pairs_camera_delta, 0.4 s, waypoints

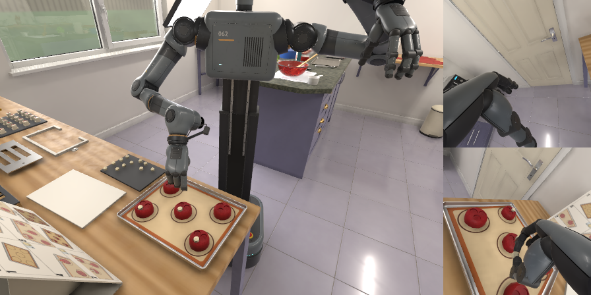R -124 125 751, -1 85 53, -2 53 -85, 2, tips 17 31 107, 25 55 109, 6 45 64, -13 42 56. L 384 -201 574, -3 85 53, -11 -53 84, 96, tips 17 13 122, 29 -106 123, 6 -107 125, -18 -107 121. Base. Camera 572, 2 -85 -53

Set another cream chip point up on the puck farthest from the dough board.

R: position x=+90 y=+24 z=-35 rotation rx=+0.0 ry=-4.6 rz=-3.2 grip=-1 thumb thumb_x=+1 thumb_y=+6 thumb_z=-2 index index_x=+0 index_y=-5 index_z=-3 middle middle_x=+0 middle_y=+0 middle_z=+0 ring ring_x=+0 ring_y=+0 ring_z=+0 | L: position x=+0 y=+0 z=+0 | base forward=+0 left=+0 turn_left=+0.0
